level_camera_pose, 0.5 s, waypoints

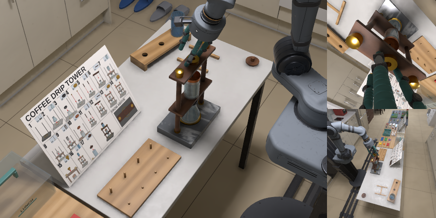R 88 1036 1171, -26 94 22, 69 34 -63, 60. Base. Camera 1369, 0 74 67, 100 0 0
R522759543474594522569534437060 B500500500

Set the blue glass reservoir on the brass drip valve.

R524750541475594522570533437061
